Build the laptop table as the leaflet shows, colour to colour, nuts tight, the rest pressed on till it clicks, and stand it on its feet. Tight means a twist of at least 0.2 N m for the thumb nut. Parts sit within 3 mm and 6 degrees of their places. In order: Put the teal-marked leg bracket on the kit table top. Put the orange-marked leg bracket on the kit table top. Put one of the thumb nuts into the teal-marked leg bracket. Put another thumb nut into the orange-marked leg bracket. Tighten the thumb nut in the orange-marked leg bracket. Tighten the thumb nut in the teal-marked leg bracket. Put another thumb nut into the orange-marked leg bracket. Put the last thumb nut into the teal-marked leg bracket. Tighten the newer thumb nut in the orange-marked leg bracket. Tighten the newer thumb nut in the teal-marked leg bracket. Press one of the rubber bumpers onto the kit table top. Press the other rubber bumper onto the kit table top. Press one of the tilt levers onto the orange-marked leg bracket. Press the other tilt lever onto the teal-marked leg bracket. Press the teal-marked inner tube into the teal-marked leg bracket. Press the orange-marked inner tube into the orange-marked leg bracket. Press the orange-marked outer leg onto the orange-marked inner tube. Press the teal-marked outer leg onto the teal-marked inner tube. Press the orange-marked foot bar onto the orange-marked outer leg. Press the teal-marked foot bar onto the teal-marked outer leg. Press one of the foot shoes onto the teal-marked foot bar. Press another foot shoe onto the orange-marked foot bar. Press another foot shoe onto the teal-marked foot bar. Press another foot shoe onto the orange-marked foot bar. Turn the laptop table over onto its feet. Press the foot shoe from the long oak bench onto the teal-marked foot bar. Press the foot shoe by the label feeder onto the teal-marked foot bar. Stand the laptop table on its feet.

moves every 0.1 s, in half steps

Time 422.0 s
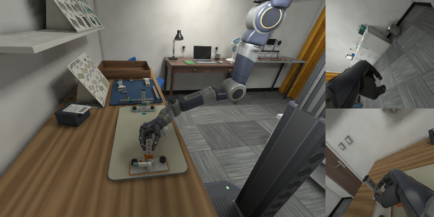C530 R493603348506535407400496492006t515533623i516563626m506545563r490543556l478541551e589568414 L566602219536593509463505593008t515469624i515437626m507456574r490460566l479461560e603564284

hold
hold
R501498503
R501500503t503517495i503482494
Rt501506498i501494498
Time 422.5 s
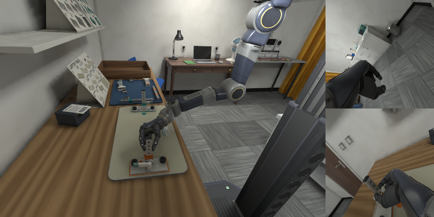C530 R493603348506535407400496492006t514532624i515562625m506545563r490543556l478541551e589568414 L566602219536593509463505593008t515469624i515437626m507456574r490460566l479461560e603564284

Rt500499500i500501500
Rt500498500i500502500
Rt500497500i500503500
R503500502t500497500i500504500
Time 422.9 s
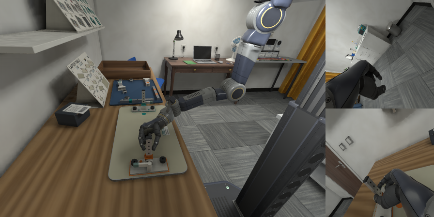C530 R493603348506535406400496492011t514529624i515566626m506545563r490543556l478541551e589568414 L567602219536593509463505593008t515469624i515437626m507456574r490460566l479461560e603564284

Rt501495500i500504500m500498503r500498504l500500503
Rm500499507r500499504l500499503
Rm500499509r500498507l501498506
Rm500500506l500499504
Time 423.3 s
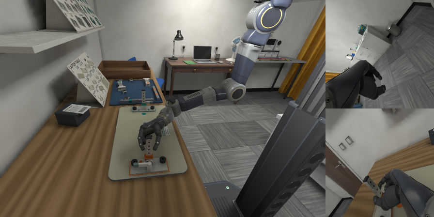C530 R493603348506535407400496492016t515525624i515569626m506543571r490541562l478540556e589568414 L566602219536593509463505593008t515469624i515437626m507456574r490460566l479461560e602564284

R502498505m500500504r500500504 L499498506500504500500t500504500i500496500
R501492523r500500502l500500502 L483494527500526500500t500511500i500489500
R500480546r500500502 L466488557501548498500
R501464556m500501501 L459488590501554498500
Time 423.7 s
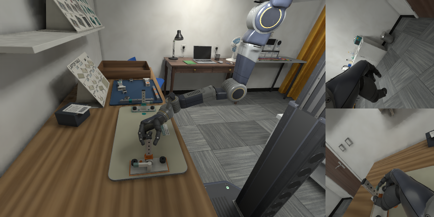C530 R492600355505535407400496493016t515524624i515569626m507543573r490540565l478540558e590568414 L561600227538593500487505599022t515479624i515427626m507456574r490460566l479461560e606566289

R504450559r500500501l501500501 L457490611502552501500
R506428558 L459494619502546501500
R509410558 L463496621501538498500
R510404556l500499501 L465498620501534498500
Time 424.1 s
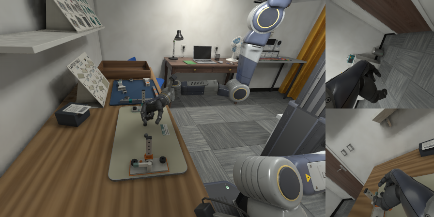C530 R494583368505535407400496493017t515524624i515569626m507544574r490540566l479540559e594569414 L552599253536592488521505598024t515480624i515426626m507456574r490460566l479461560e613568302

R510404556 L468498619503532499500
R510404556 L470500620503532499500
R511402559 L472500621501530498500
R510402560 L473500622502528501500
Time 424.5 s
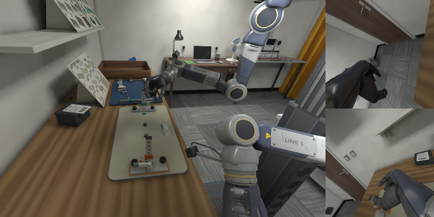C530 R496562381505536407400496493017t515524624i515569626m507544574r490540566l479539560e593568414 L544599280533592480544504590024t515480624i515426626m507456574r490460566l479461560e616569305

R509410553 L473500620502528501500
R506444531e479496521 L473502620503528499500e456496469
R502480508 L474502621503528499500
L475502619503528499500
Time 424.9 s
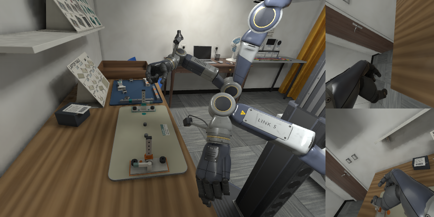C530 R497552387506535407400496493017t515524624i515569626m507544574r490540566l479539560e589568418 L538599307528592474563503578024t515480624i515426626m507456574r490460566l479461560e607568300

L477504620503530499500
R503500499 L479504621503530499500
L479504621503530499500
L478506623503530499500
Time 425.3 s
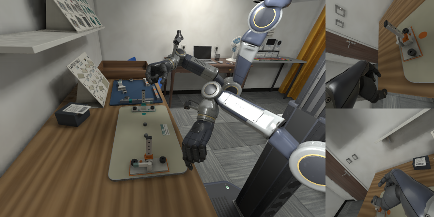C530 R497552387506535407400496492017t515524624i515569626m507544574r490540566l479539560e589568418 L533601334522592468579502561024t515480624i515426626m507456574r490460566l479461560e590564302

L480506624503532499500
L482508623503534499500
L487508614503534499500e448470556
L493504570503522499500
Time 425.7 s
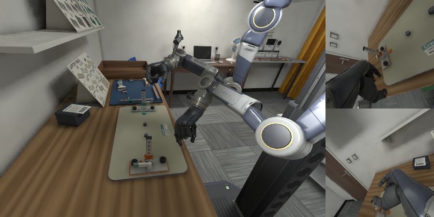C530 R497552387506535407400496492017t515524624i515569626m507544574r490540566l479539560e589568418 L529602360514592464592502539024t515480624i515426626m507456574r490460566l479461560e576558314

hold
L498498499504500500500
hold
hold
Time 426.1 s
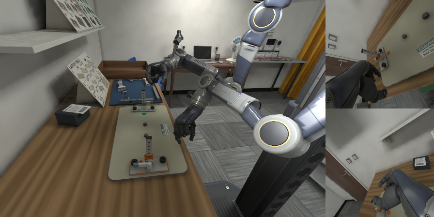C530 R497552387506535407400496492017t515524624i515569626m507544574r490540566l479539560e589568418 L529602361514593465592501538024t515480624i515426626m507456574r490460566l479461560e575557316

hold
R503498499 L501500498
R502498497
hold
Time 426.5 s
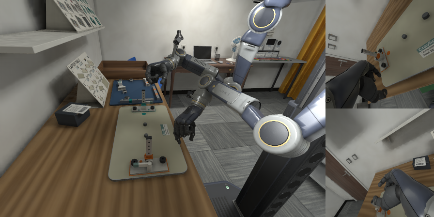C530 R497552387506535407400496492017t515524624i515569626m507544574r490540566l479539560e589568418 L529603361514593465592501538024t515480624i515426626m507456574r490460566l479461560e575557315

L502498497
hold
hold
R503498499 B500499500
B501496500
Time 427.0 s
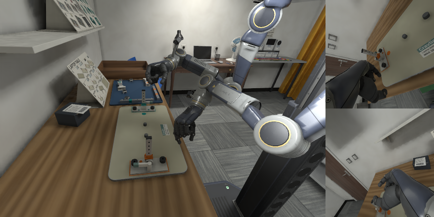C530 R497552387506535407400496492017t515524624i515569626m507544574r490540566l479539560e589568418 L529603360514593465592501538024t515480624i515426626m507456574r490460566l479461560e575557315

B501491500
B501486500
L501500503 B502481500
B503477500
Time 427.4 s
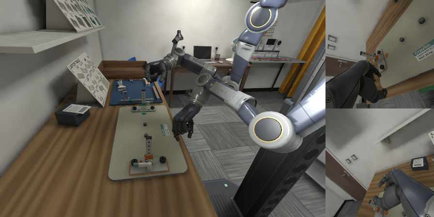C530 R495552392506535407400496492017t515524624i515569626m507544574r490540566l479539560e587568424 L527603366514593465592501538024t515480624i515426626m507456574r490460566l479461560e574557321

B503473500
B504468500
B504464500
B505461500
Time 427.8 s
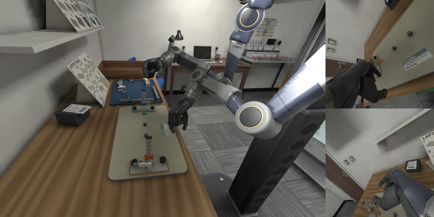C530 R491552406506535407400496492017t515524624i515569626m507544574r490540566l479539560e583568437 L523603379514593465592501538024t515480624i515426626m507456574r490460566l479461560e570557335

B505457499
B505453499
B506450500
B507447500
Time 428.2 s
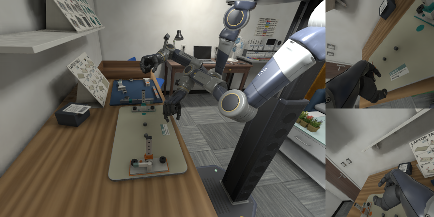C530 R486552426506535407400496492017t515524624i515569626m507544574r490540566l479539560e577568457 L517603400514593465592501538024t515480624i515426626m507456574r490460566l479461560e564557355

B506445500
B506443500
B507440499
B508438499
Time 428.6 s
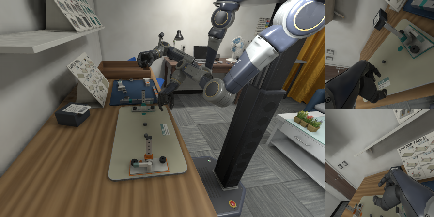C530 R478552451505535407400496493017t515524624i515569626m507544574r490540566l479539560e570568482 L510603425514593465592501538024t515480624i515426626m507456574r490460566l479461560e557557380

B507437500
B507436500
B508435499
B508435499
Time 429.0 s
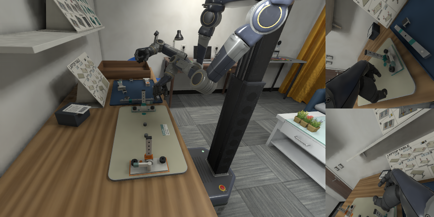C530 R471552476505535407400496493017t515524624i515569626m507544574r490540566l479539560e562568510 L503603449514593465592501538024t515480624i515426626m507456574r490460566l479461560e548557408

B507435500
B507436500
B508436500
B508437499
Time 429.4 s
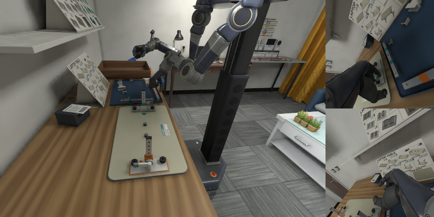C530 R463552504505535407400496493017t515524624i515569626m507544574r490540566l479539560e554568538 L495603478513593465593501538024t515480624i515426626m507456574r490460566l479461560e540557436

B507438499
B507440500
B507442500
B506444500
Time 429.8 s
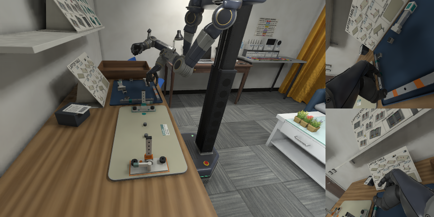C530 R455552534505535407400496493017t515524624i515569626m507544574r490540566l479539560e547568565 L487603508513593465593501538024t515480624i515426626m507456574r490460566l479461560e533557462

B506446500
B506450499
B506453499
B505456500
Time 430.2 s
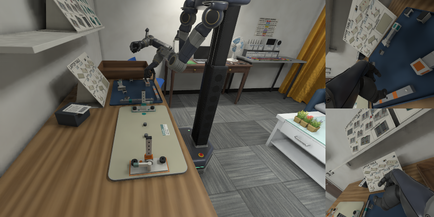C530 R449552554505535406400496493017t515524624i515569626m507544574r490540566l479539560e541568587 L481603528513593465593501538024t515480624i515426626m507456574r490460566l479461560e527557484

B505460500
B504464500
B504467500
B503471500
